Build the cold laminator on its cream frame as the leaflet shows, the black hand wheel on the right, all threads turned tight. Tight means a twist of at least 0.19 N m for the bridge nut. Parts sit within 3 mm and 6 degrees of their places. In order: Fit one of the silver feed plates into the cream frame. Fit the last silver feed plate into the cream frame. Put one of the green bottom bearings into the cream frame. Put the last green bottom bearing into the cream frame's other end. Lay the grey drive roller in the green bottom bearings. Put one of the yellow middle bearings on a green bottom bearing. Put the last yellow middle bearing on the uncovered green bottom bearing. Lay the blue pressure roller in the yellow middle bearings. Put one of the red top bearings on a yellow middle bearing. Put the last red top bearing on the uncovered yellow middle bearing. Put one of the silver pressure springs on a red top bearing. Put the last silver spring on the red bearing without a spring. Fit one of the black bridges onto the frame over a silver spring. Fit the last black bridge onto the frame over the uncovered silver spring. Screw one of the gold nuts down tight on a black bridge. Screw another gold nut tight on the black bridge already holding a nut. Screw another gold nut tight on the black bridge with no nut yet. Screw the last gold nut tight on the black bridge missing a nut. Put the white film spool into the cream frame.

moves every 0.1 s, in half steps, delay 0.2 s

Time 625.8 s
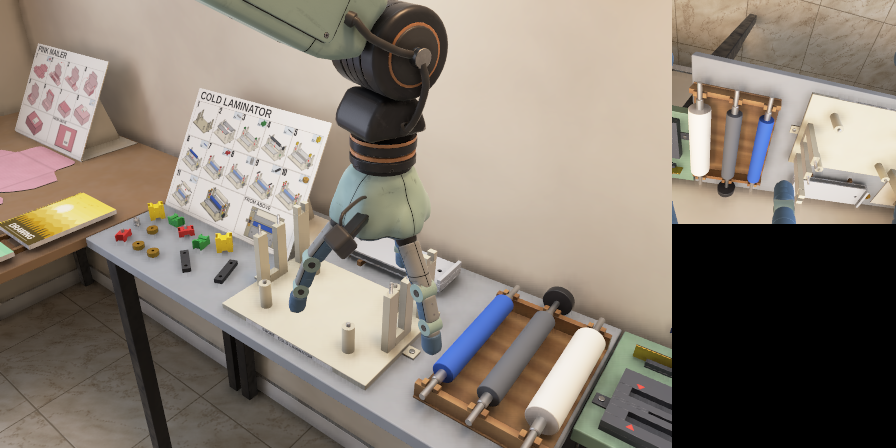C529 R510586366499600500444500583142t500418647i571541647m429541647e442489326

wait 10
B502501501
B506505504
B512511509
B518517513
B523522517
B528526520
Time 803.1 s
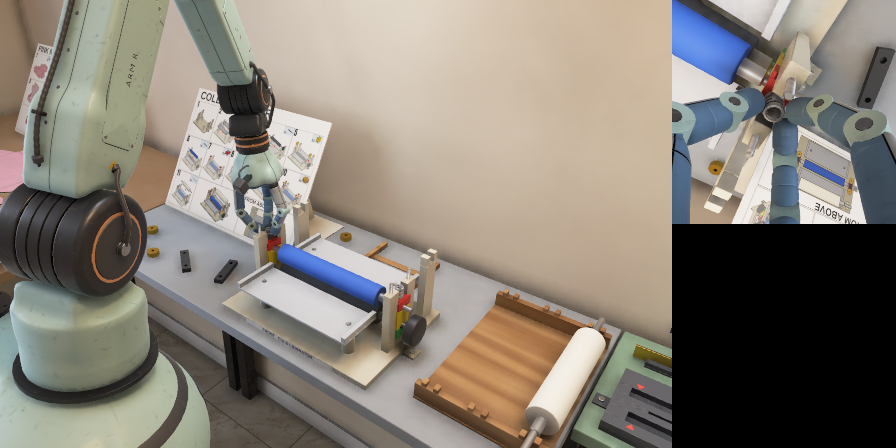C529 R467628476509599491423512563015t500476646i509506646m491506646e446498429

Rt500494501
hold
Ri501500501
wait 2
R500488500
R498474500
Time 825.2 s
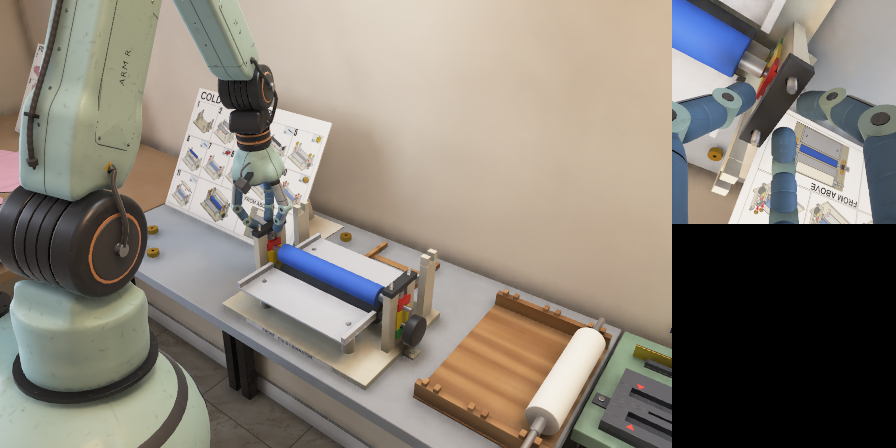C529 R467625476505600500422504563030t500469647i517510646m483510647e445495424

hold
hold
hold
hold
R500490500t500505500i506504500m494504500
R498478500500498500500
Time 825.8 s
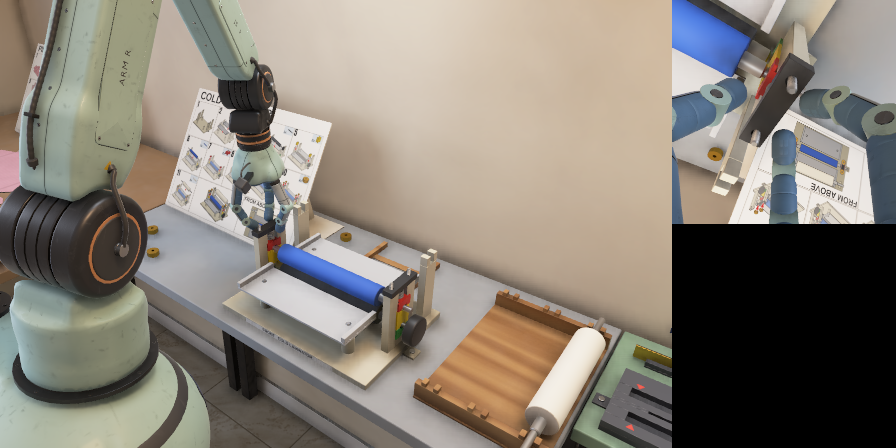C529 R467625476505600500422504563035t500464646i518510646m482510647e445495424

R490470505500492500500t500505500m495503500
R478468507500482500500t500502500i502501500m498501500
R465478514498470502500t500503499i496497499m505497498
R449492519496458502500t500503500i501500500m499500500
R434506526496444502500t500504499i495497498m505497498
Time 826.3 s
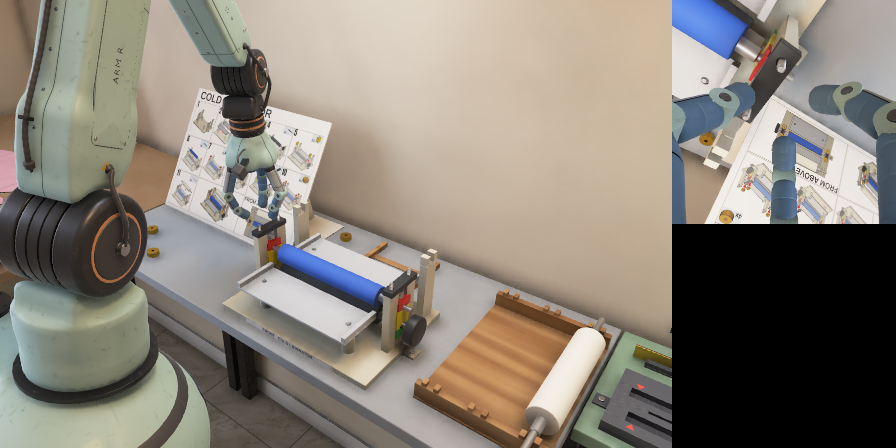C529 R461618478505600500412504548037t500471646i522513646m478513646e442493420

R418518531498430502500t500501501i502501501m497501501
R410530534498424502500
R404538536498420502500m497502501
R404544538498418502500
R402550536498418504500
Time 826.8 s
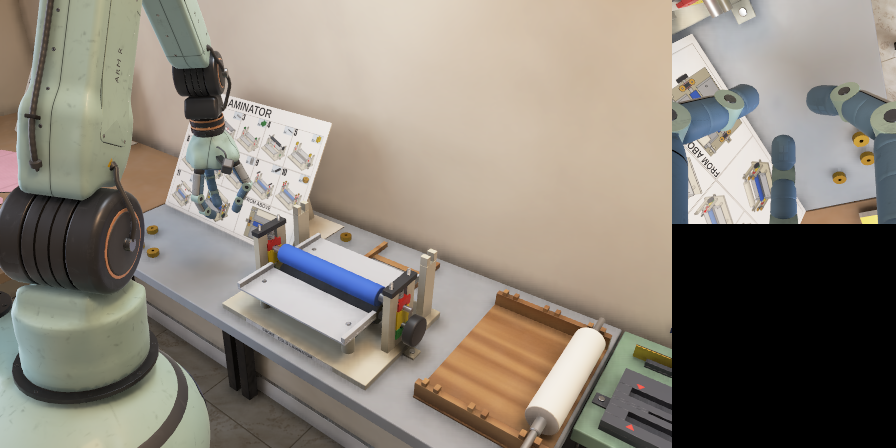C529 R440624486504600500401504489038t500472647i523513647m476513647e437496428

R402552536498418504500
R406554536498420504500
R412554534500426504500
R422550529500434502500
R435544524500446502500
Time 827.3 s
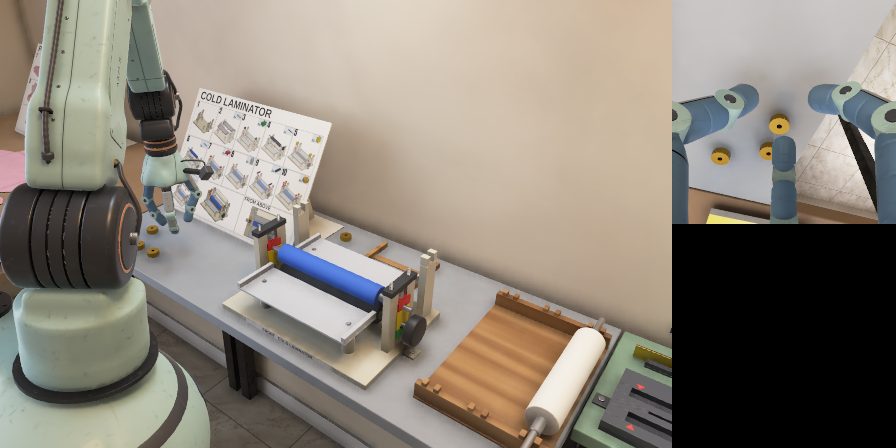C529 R412639496501600499440500420038t500472647i523513647m476514647e426506445

R451538519500458504500
R469528514502472502500
R482518507502484502500
R492508502
R498502500500498500500
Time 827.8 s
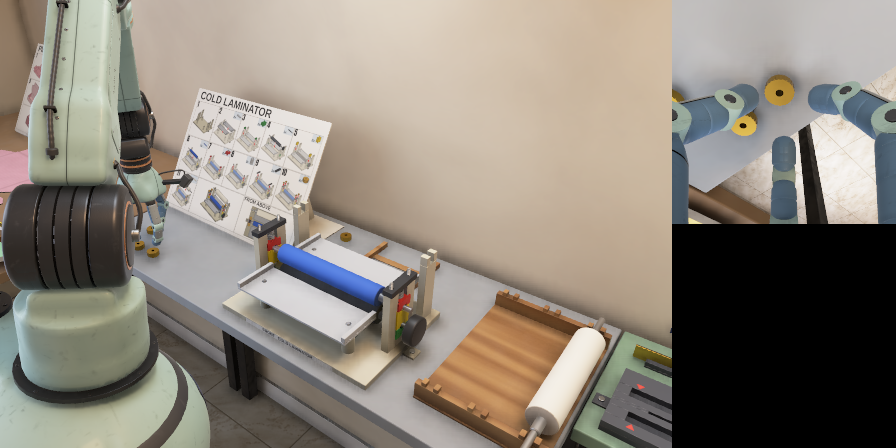C529 R402647500500600499467500406038t500472647i523513647m476514647e419513453

hold
hold
R502510500
R502520502500502502500
R502530502
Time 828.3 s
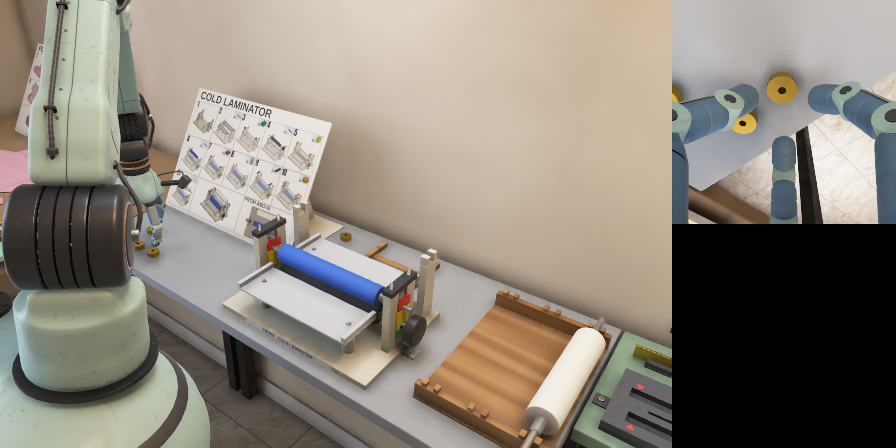C529 R402648500500600499467500405038t500472647i523513647m476514647e419514453

R502536502
R500532500
R500520500
R500510498
R500502500
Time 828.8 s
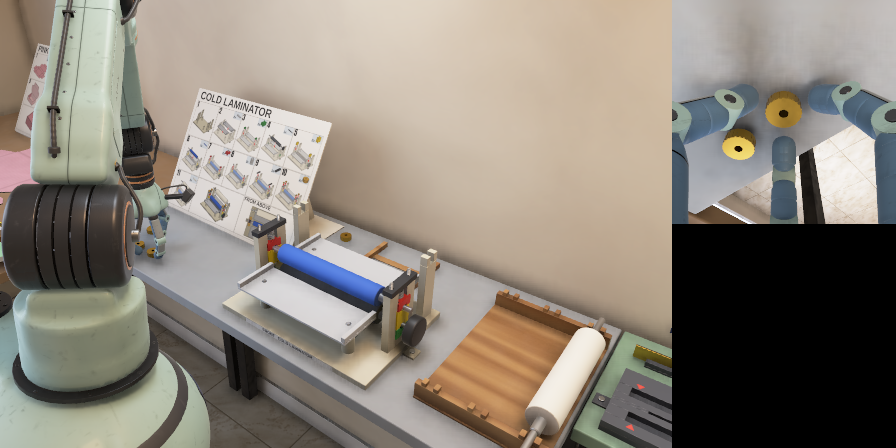C529 R402656500500600499467499406038t500472647i523513647m476514647e419519458

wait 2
Rt500506500i495497500m504498500
hold
Rt500506500i495497500m504498500
Rt500506500i495497500m504497500
Rt500506500i495497500m504497500
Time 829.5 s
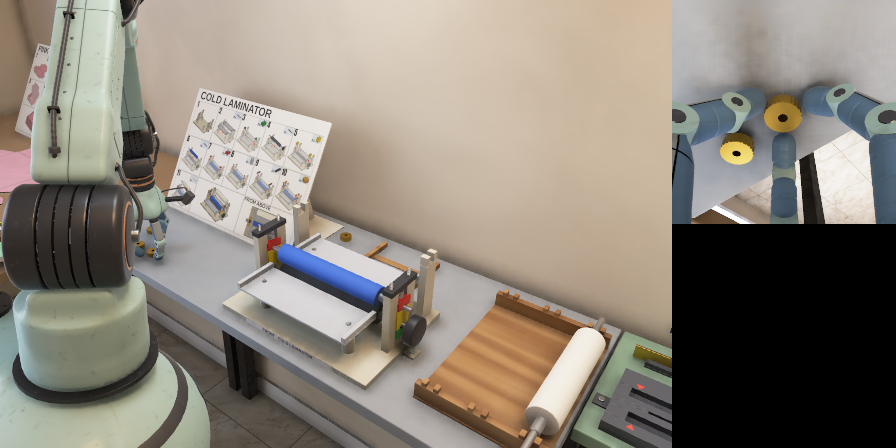C529 R402656500499600499467499406027t500479647i518511647m480512647e419519458

Rt500506500i495497500m504497500
Rt500501499i499499499m505498500
Rt500503498i497498498m502499499
Rt500507497i492495496m506497497
Rt500509497i490494496m508496496
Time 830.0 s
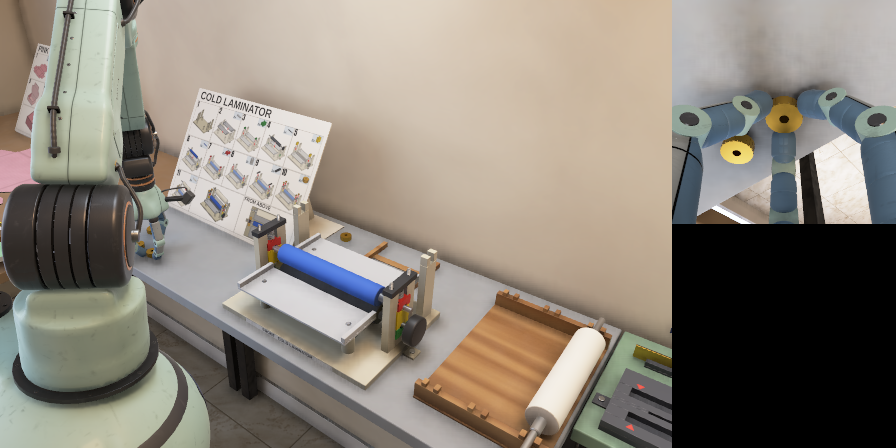C529 R402656500499600500467499406021t500482647i516510647m483509647e419519458

hold
Rt500507497i491494496m508495496
hold
hold
R500488500
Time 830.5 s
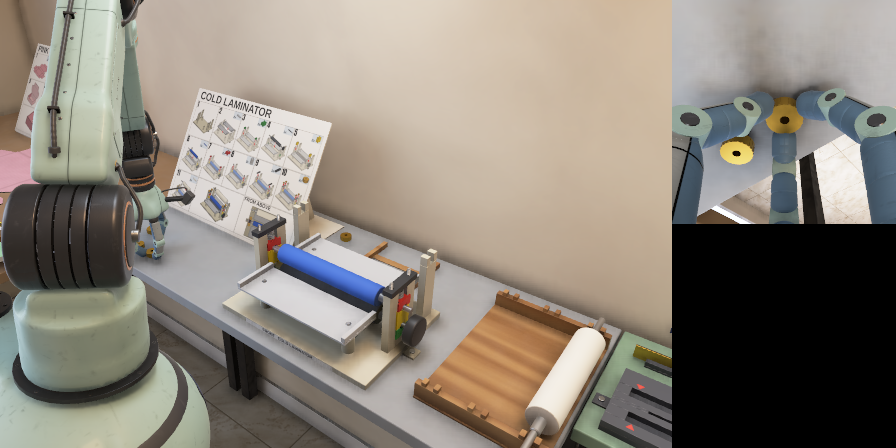C529 R402656500499600499467499406019t500484647i515509647m484509647e419519458

R502470498
R512450493500502500500
R521436489
R541422481500506500500
R560416470498508500500
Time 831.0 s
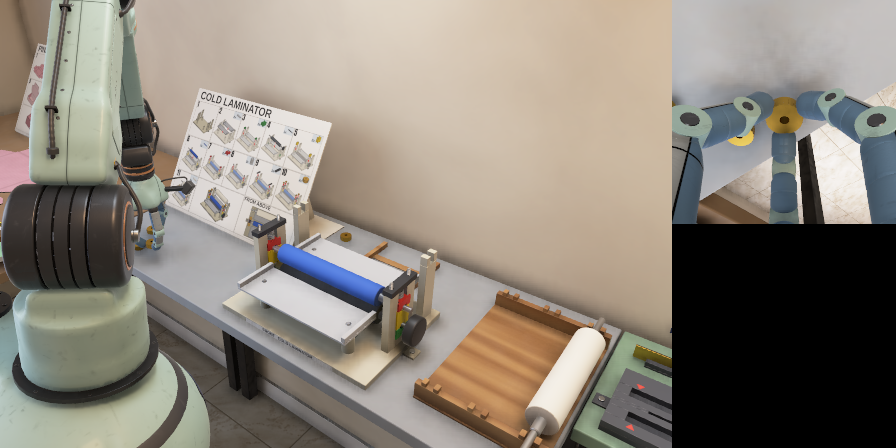C529 R406644498499600500465500406019t500484647i515509647m484509647e421512451

R580420463498510500500t500508497i490493495m509495496
R591430456498510498500t500509496i489492494m510494495
R597440452500512498500i488492493m511493494
R603446449500512498500
R607456449498512500500m511494494
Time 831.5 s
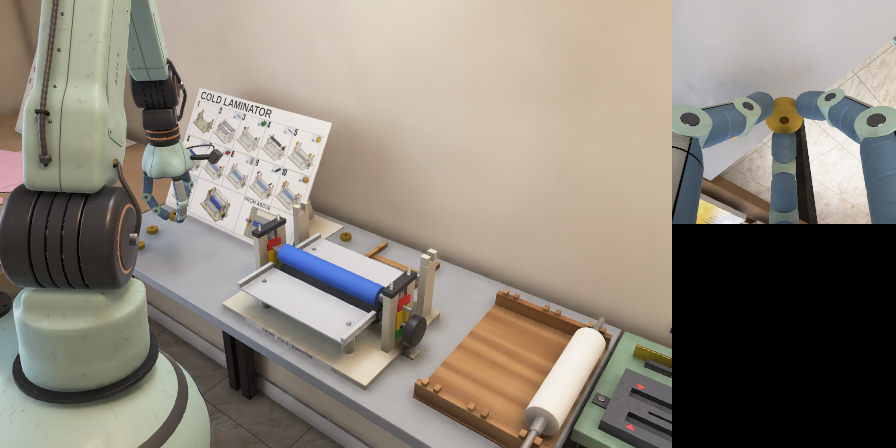C529 R426626489499600500457500410019t500484647i515509647m484509646e433497432

R609464449498514500500
R607472449498514498500
R599478452498512498500
R584488459498510498500
R566498468500508498500
